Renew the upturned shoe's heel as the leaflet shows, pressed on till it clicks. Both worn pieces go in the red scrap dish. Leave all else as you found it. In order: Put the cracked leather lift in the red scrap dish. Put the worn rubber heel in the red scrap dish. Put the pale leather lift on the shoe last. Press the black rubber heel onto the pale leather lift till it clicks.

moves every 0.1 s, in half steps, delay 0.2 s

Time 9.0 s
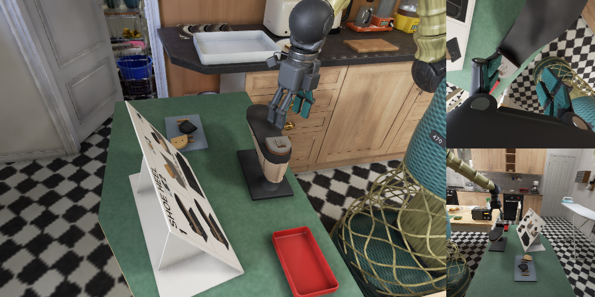C540 R542594397500600501591499542078e620477470

R486512477498540502500e506502450
R493520483500526502500e499504464
R496520494500514500500
R498512498
R500506500
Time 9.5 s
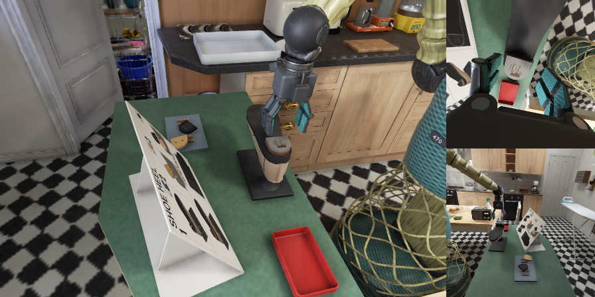C540 R539598392501600500599499515078e621477457

hold
hold
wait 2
R500504498
R498510496
R496526496500498500500
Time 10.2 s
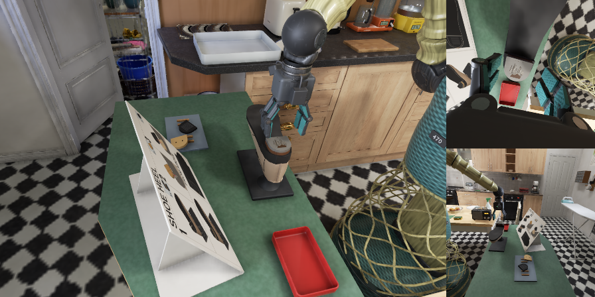C540 R539598392500600500599500516078e620478457

R494538494
R496538496500498500500
R498532498
R500522500
R500510500
